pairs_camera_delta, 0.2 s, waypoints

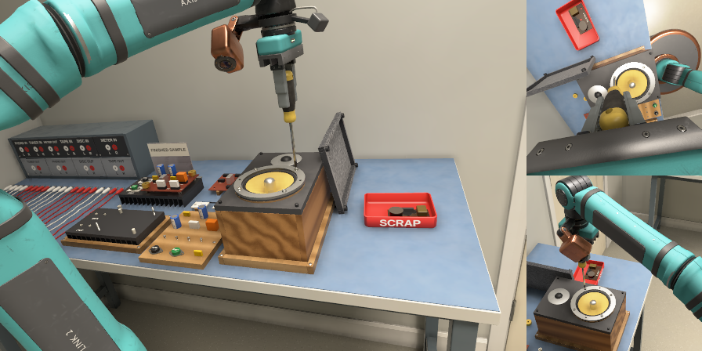R 49 -154 707, 15 89 42, -42 45 -79, 33. Camera 476, -15 -90 -42

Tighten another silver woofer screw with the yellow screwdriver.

position x=+0 y=+4 z=+2 rotation rx=-3.9 ry=-22.8 rz=-10.6 grip=-10
